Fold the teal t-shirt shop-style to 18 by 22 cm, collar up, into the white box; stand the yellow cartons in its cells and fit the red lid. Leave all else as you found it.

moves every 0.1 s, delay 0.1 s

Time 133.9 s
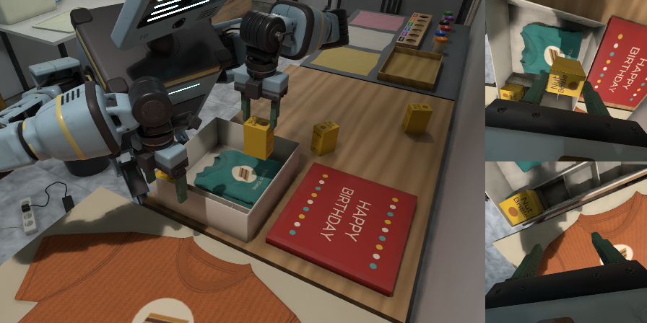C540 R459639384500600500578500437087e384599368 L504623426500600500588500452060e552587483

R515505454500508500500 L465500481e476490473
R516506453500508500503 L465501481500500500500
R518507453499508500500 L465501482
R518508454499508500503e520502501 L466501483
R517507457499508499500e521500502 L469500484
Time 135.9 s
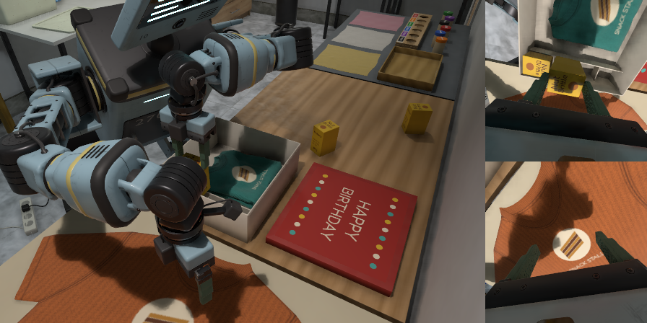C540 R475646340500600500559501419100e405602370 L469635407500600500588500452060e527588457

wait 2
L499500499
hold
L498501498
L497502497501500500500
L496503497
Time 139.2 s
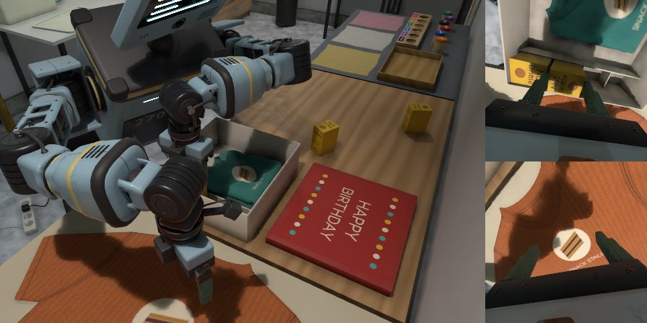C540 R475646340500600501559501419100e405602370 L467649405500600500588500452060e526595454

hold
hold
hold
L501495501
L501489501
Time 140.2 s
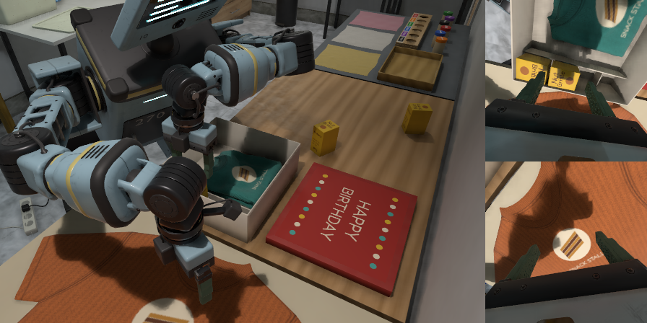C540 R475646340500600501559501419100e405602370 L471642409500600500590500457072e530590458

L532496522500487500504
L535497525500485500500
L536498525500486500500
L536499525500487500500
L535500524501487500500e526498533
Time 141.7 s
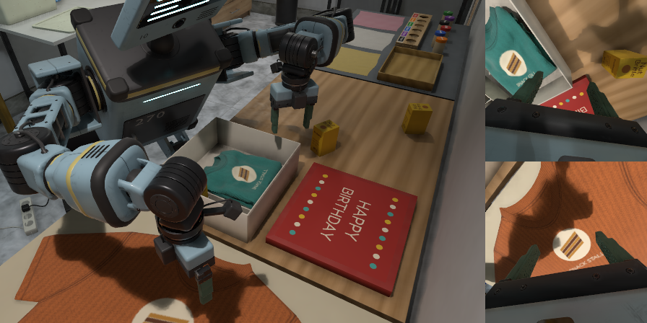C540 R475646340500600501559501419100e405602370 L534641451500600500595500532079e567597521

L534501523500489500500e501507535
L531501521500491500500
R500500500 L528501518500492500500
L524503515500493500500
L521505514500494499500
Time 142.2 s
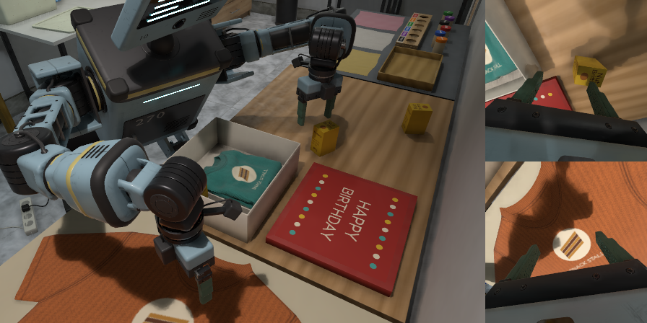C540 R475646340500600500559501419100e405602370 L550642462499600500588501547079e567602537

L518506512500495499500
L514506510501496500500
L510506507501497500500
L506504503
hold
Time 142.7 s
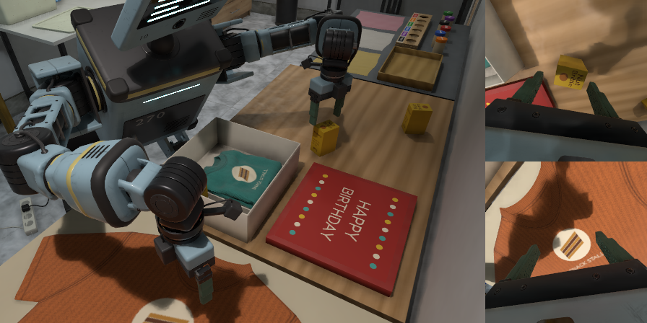C540 R475646340500600501559501419100e405603370 L557645467500600500585500553079e566605542

L500500500
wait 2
L501502501
L503504501499500500500
L504507501
L504508502
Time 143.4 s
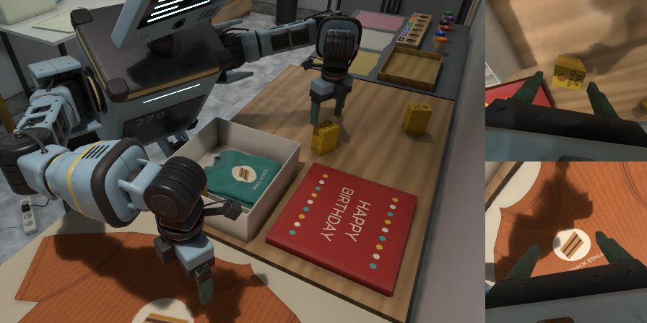C540 R475646340500600501559501419100e405603370 L558646467500600500585500553079e566606543

L502509501
L501508500
L500508500
L500508500
L500507500
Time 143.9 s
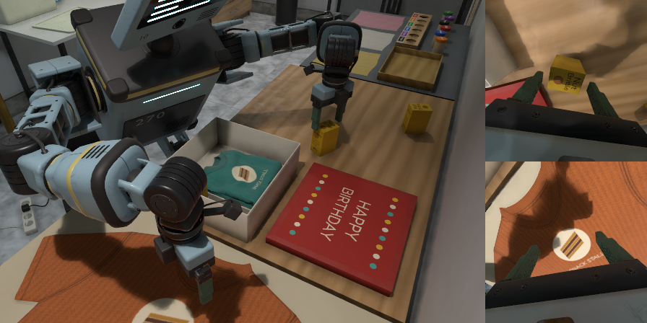C540 R475646340500600501559501419100e405603370 L559651468500600500585500553079e566608544

L500505500
hold
hold
L500500500500501500497
hold
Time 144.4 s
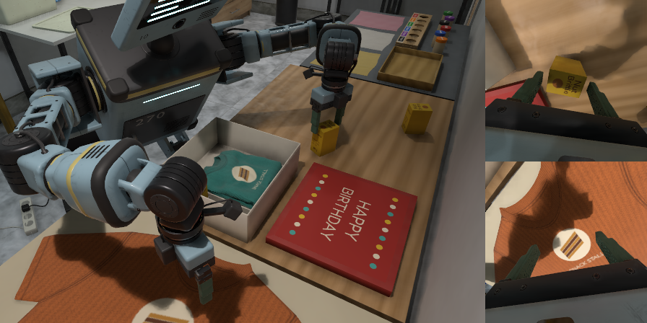C540 R475646340500600500559501419100e405603370 L559653468500600500585500553079e566608544

L500500500500500500497
hold
L500500500500500500497
hold
L500500500500500500497
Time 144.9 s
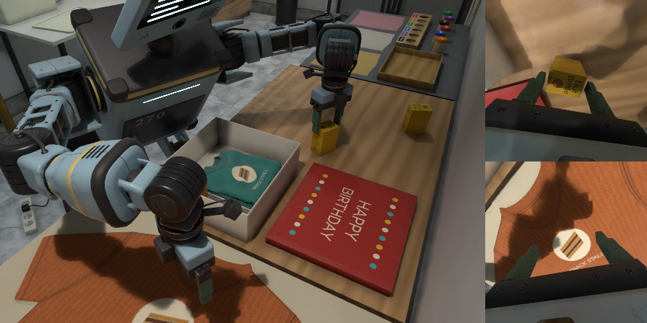C540 R475646340500600500559501419100e405603370 L559653468500600500585500552071e566608544

hold
L500500500500500500497
hold
L500500500500500500497
hold
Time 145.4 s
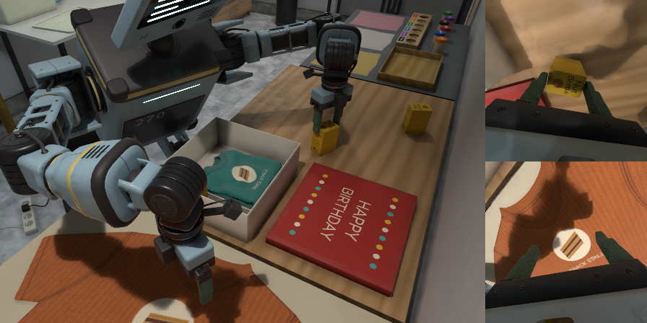C540 R475646340500600500559501419100e405603370 L559653468500600500585500552062e566608544

L500500500500500500497
hold
L500500500500500500497
hold
L500500500500500500497
L500500500500500500497
L500500500500500500497
L500499500500500500497
L500495500
L500490500500500500497
L499484499500501500500e499490498
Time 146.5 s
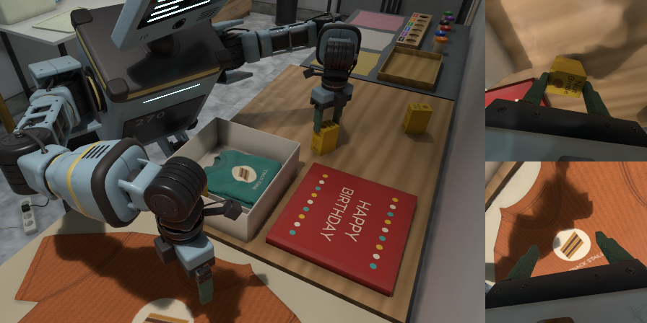C540 R475646340500600501559501419100e405603370 L559651468500600500585500552060e566607544

L498478499e499488497
L498474499500502500500e500492494
L498474498501502500500e501493493
L495474495501504500500e501490490
L492472491500507500500e500486487
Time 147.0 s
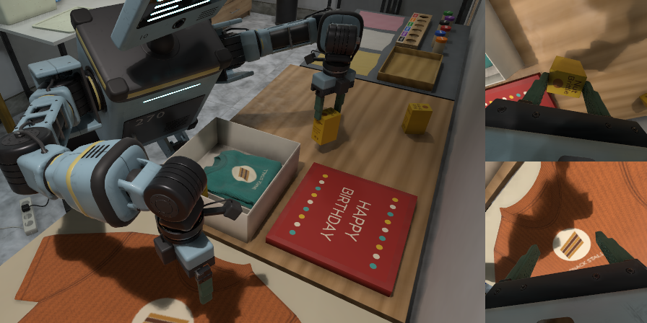C540 R475646340500600500559501419100e405602370 L558639467500600500587500550060e566602541

L487471488500509500500
L483472484500511500500
L480477481500513500500
L479484480500513500500
L477491479500512500500
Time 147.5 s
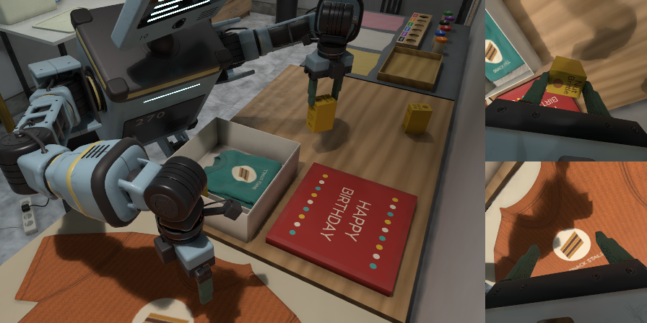C540 R475646340500600500559501419100e405602370 L549625459500600500595500531060e566594529

L474496477500512500500e497488474
L471499475500513500500e495487471
L469499473500513500500
L466499471500514500500
L464500470500514500500
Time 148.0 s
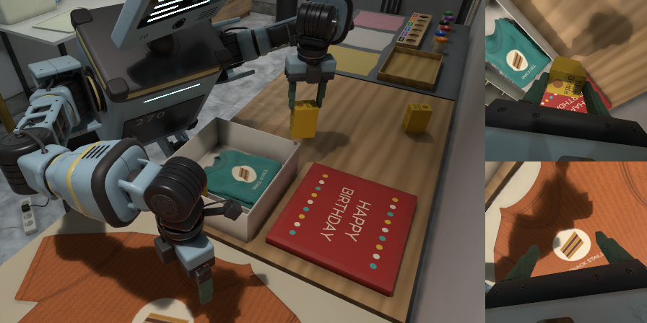C540 R475646340500600500559501419100e405602370 L534623445500600501600500508060e563588511

L463500469499514500500
L463499468499513500500e484490461
L463499468500513500500e481490461
L464500470500512500500e480493462
L467500472500511500500e480496465
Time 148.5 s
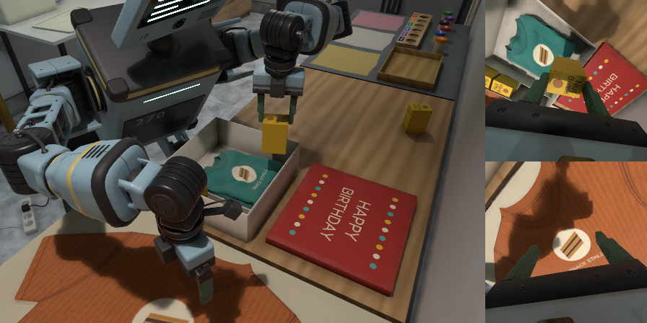C540 R475646340500600501559501419100e405602370 L514623428500600501598500482060e554584489

L469500473499511500500e479497468
L471500473499510500500e478498470
L471500473500509500500e476498470
L471501473500509500500e475499471
L472502473499509500500e475501473
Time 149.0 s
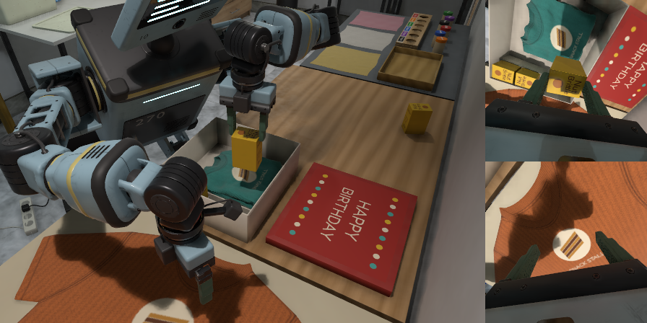C540 R475646340500600500559501419100e405602370 L497624413500600501593500464060e541583472

L475503475499508500500e475502475
L477503478500506500500e477502480
L482503482500505500500e481502484
L487504487e487503489
L492506492499501500500e493504493
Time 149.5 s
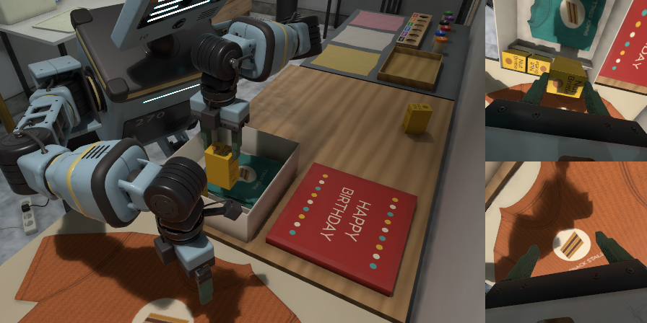C540 R475646340500600500559501419100e405602370 L485625401500600501588500452060e530584461

L495509495e497504496
L497512496e499505497
L497515497e500506497
L497516498
L498515498
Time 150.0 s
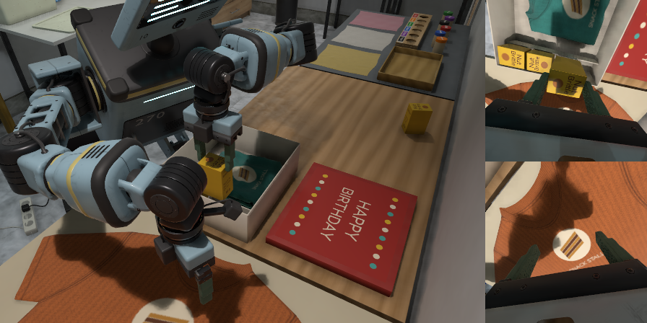C540 R475646340500600500559501419100e405602370 L482632398500600500588500452060e529587459

L499512499
L500508499
hold
L500501500
hold
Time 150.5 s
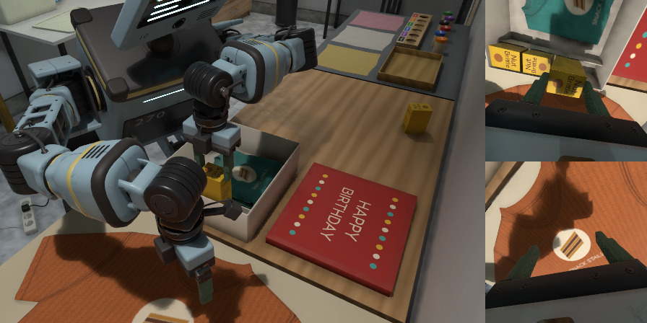C540 R475646340500600501559501419100e405602370 L482637398500600500588500452060e529589458

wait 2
L499500499
L499502499500501501500
L499504498
L499505498
L499505499
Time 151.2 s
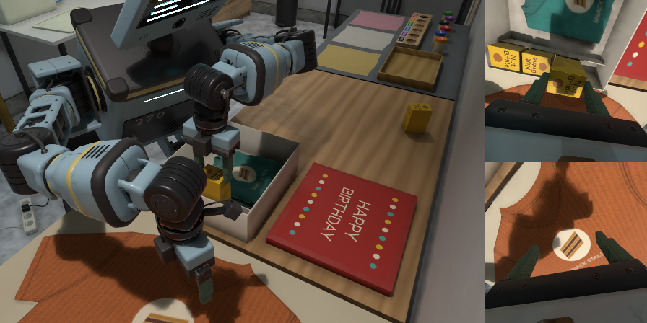C540 R475646340500600500559501419100e405602370 L482638397500600500587500451060e529590458

L499506500
L499506500
L500505500
L500505500
L500505500
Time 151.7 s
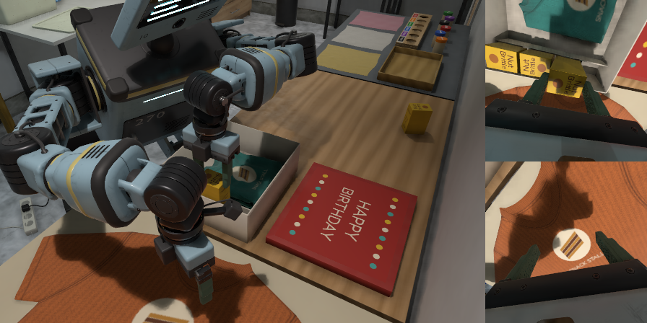C540 R475646340500600501559501419100e405602370 L481641397499600500587500451060e530592457

L500506500
L501506500
L501505500
L500505500
L499506500
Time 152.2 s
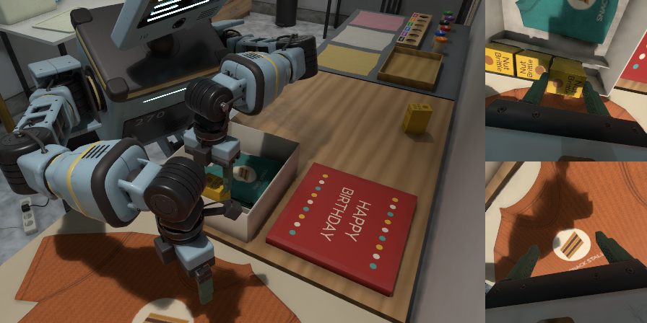C540 R475646340500600500559501419100e405602370 L481644397500600500587500451060e530594457

L500506500
L500505500e500500500
L500505500e500500500
L500505500
L500505500
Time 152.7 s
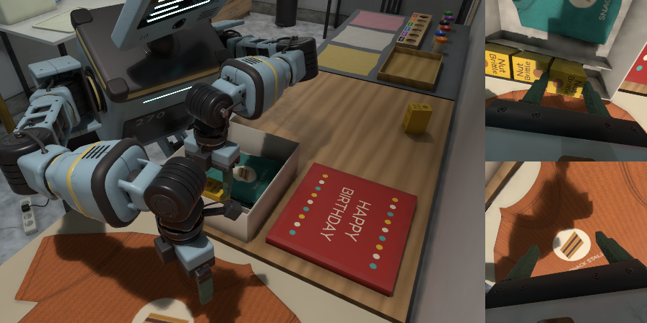C540 R475646340500600500559501419100e405602370 L481647397500600500587500451060e531595457

L500504500
L500504500
hold
L500502500
hold
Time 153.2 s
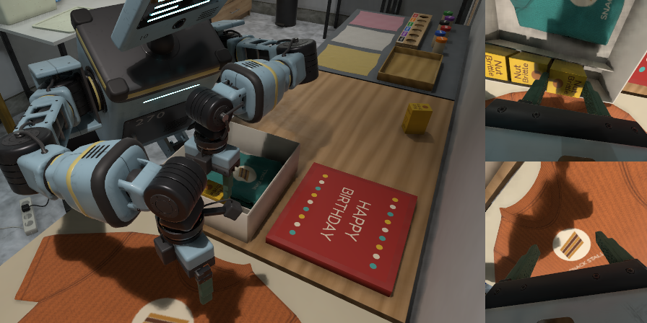C540 R475646340500600500559501419100e405602370 L481649397500600500587500451060e531596457

hold
hold
L500500500500500500508
hold
hold
hold
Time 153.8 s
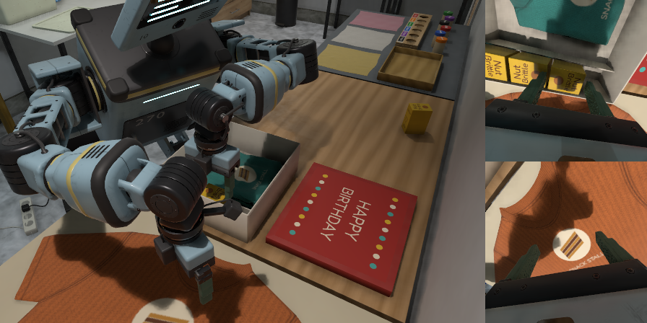C540 R475646340500600501559501419100e405602370 L481649397500600500587500451068e531596457

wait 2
L501494500
L501488501501499500503
L502484502
L503484503500499499500
L507488505500498499500e504489507
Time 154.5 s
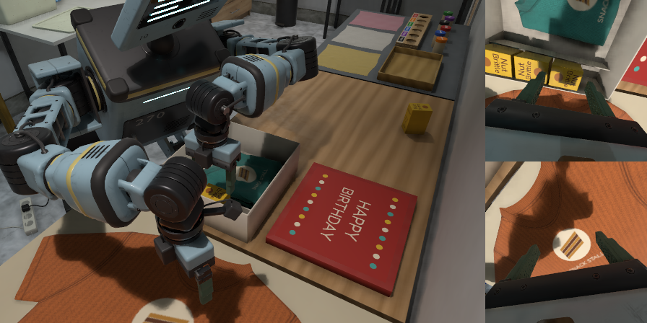C540 R475646340500600501559501419100e405602370 L482643398500600500588500452071e531593458

L512493508
L519496512500498500500
L524496516500498500504
L528497519
L530498521500499500500
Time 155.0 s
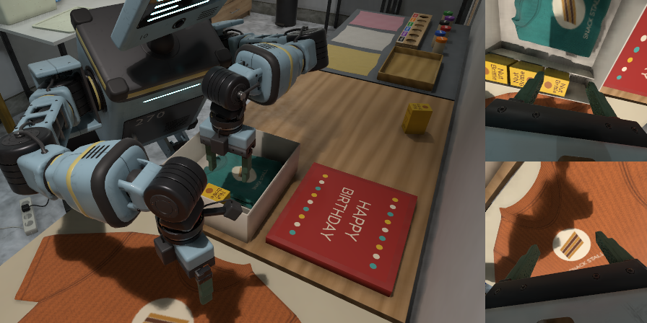C540 R475646340500600501559501419100e405602370 L493641405501600500589500455075e540591466

L532499521500498500500e525500526
L532499521500498500500e523499527
L532499521501498500500e522500528
L531499520501498500500
L532500520500498500500
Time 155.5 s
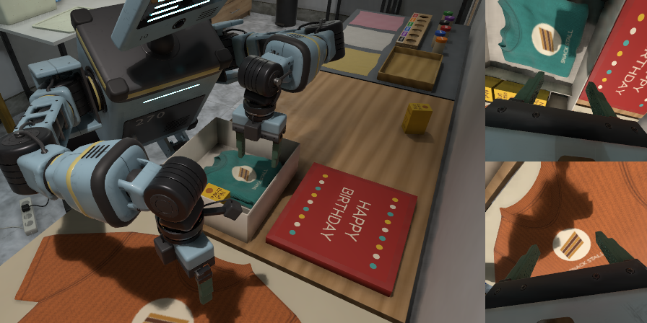C540 R475646340500600500559501419100e405602370 L510640416500600500591500459075e552592480

L533501521500497500503
L536500522500497500500
L537500522500498500500e516503533
L537500523501497500500
L538500523501497500500
